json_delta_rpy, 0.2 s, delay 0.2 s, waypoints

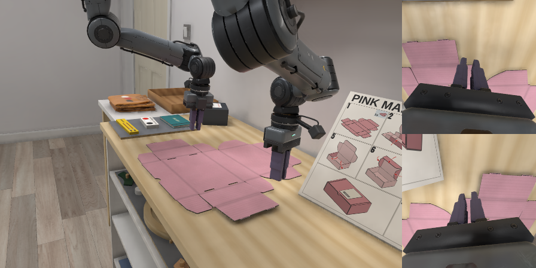R 407 -192 64, -3 -7 -100, -94 -33 6, 12. L 373 215 63, -4 6 -100, 99 -16 -5, 13. Base. Camera -92 -693 402, 45 83 -34, 89 -46 6

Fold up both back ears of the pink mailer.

{"right": {"position": {"x": 0.6, "y": 0.9, "z": -20.0}, "rotation": {"roll": 0.1, "pitch": -0.1, "yaw": -0.1}}, "left": {"position": {"x": 0.6, "y": 0.8, "z": -19.7}}, "base": {"forward": 0.1, "left": -0.2, "turn_left": 0.0}}
